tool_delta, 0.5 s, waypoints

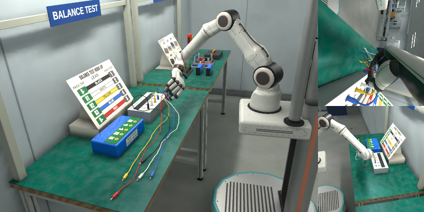R 9 643 1518, -71 63 -31, 42 3 -91, 0, tips 25 53 154, 28 78 156, 9 64 89, -15 61 80, -31 59 72. Base. Camera 756, -2 42 91, 100 5 0

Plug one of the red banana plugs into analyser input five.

R452412459541464524500t502514493i501487492m500500500r500500500l501500500
